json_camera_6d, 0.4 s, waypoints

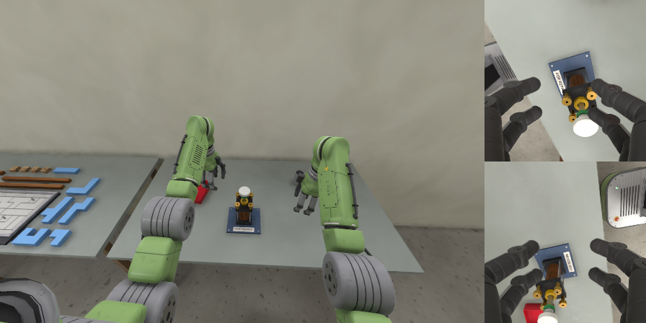R 224 155 663, -11 74 67, -26 62 -74, 55, tips 18 -36 146, 18 35 147, -18 35 147, -18 -35 147. L -115 84 748, 11 78 61, 36 -60 71, 54, tips 18 35 147, 18 -35 146, -18 -35 146, -18 35 146. Base. Camera 843, 0 -76 -64
{"right": {"position": [0.224, 0.155, 0.663], "rotation": [0.958, 0.258, -0.126, -0.265, 0.623, -0.736], "gripper": 0.055, "thumb": [0.018, -0.036, 0.146], "index": [0.018, 0.035, 0.147], "middle": [-0.018, 0.035, 0.147], "ring": [-0.018, -0.035, 0.147]}, "left": {"position": [-0.115, 0.084, 0.748], "rotation": [-0.927, -0.139, 0.348, 0.357, -0.605, 0.712], "gripper": 0.054, "thumb": [0.018, 0.035, 0.147], "index": [0.018, -0.035, 0.146], "middle": [-0.018, -0.035, 0.146], "ring": [-0.018, 0.035, 0.146]}, "base": [0.000, 0.000, 0.000]}

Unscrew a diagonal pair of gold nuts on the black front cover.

{"right": {"position": [0.224, 0.155, 0.663], "rotation": [0.958, 0.258, -0.126, -0.265, 0.623, -0.736], "gripper": 0.055, "thumb": [0.018, -0.035, 0.146], "index": [0.018, 0.036, 0.147], "middle": [-0.018, 0.036, 0.147], "ring": [-0.018, -0.036, 0.147]}, "left": {"position": [-0.115, 0.084, 0.748], "rotation": [-0.927, -0.139, 0.348, 0.357, -0.605, 0.712], "gripper": 0.054, "thumb": [0.018, 0.035, 0.147], "index": [0.018, -0.035, 0.147], "middle": [-0.018, -0.035, 0.147], "ring": [-0.018, 0.035, 0.147]}, "base": [0.063, -0.002, 0.045]}
